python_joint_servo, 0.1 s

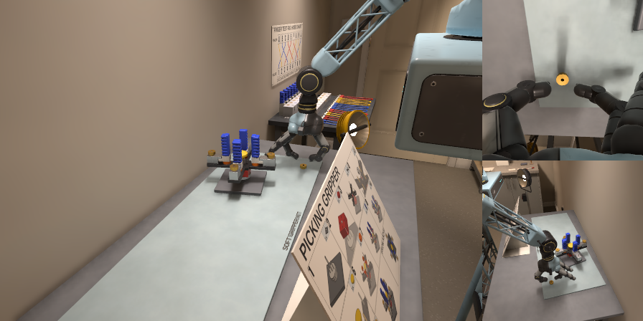R joints 84 76 44 108 -90 42 14, 449 -432 46, 1 0 -100, 100 7 1, 36, tips 0 -30 158, 30 125 157, 0 29 160, -30 124 157. Torso joints 697. Camera 173 515 505, 44 -79 -43, -88 -47 -4
arm.servo_j([1.471, 1.335, 0.765, 1.890, -1.573, 0.731, 0.252])
arm.gripper.move(0.036)
arm.move_thumb(0.000, -0.030, 0.158)
arm.move_index(0.030, 0.125, 0.157)
arm.move_middle(0.000, 0.029, 0.160)
arm.move_ring(-0.030, 0.124, 0.157)
torso.move(0.697)

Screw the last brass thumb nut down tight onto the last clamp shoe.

arm.servo_j([1.459, 1.373, 0.743, 1.863, -1.605, 0.717, 0.264])
arm.move_thumb(0.000, -0.031, 0.158)
arm.move_middle(0.000, 0.028, 0.160)
torso.move(0.696)
